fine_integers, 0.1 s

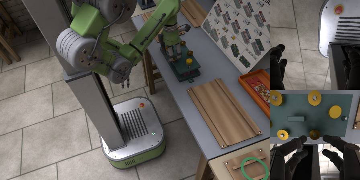R 297 -97 907, 0 0 -100, 2 -100 0, 33, tips 18 -25 146, 18 25 146, -18 25 147, -18 -25 147. L 66 215 525, -24 12 -96, -2 -99 -12, 126, tips 18 74 147, 18 -74 147, -18 -74 147, -18 74 147. Base. Camera 21 -769 1601, 7 62 -78, 94 -30 -15
29706,-9688,90741,-31414,-326,-36,3332,1814,-2454,14618,1842,2478,14650,-1842,2457,14668,-1842,-2456,14665,6597,21467,52543,-29931,1,3723,12610,1842,7400,14657,1842,-7406,14655,-1842,-7405,14655,-1842,7407,14654,0,0,0

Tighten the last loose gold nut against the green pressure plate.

30406,-9024,92033,-31343,2018,-32,3393,1818,-2452,14623,1842,2495,14644,-1842,2423,14673,-1842,-2437,14671,6578,21460,52552,-29921,0,3736,12610,1842,7400,14658,1842,-7408,14654,-1842,-7408,14654,-1842,7407,14654,-6,12,4
